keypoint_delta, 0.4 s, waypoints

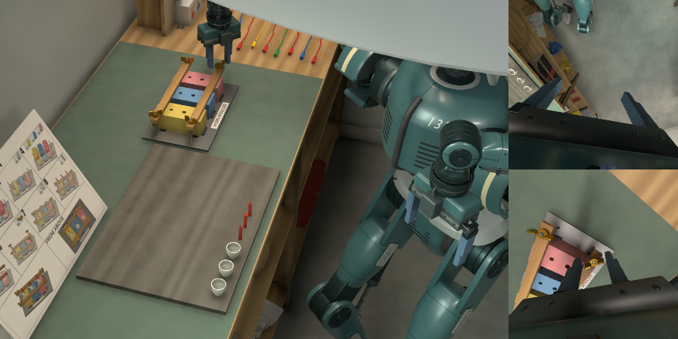R -55 1243 1854, 0 100 0, 87 0 50, 43. L 350 991 954, 0 100 0, 57 0 -82, 110. Base. Camera 1336, 2 66 75, 100 -4 0

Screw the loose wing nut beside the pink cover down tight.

R513494530499499499499499499 L500500500 B500500500
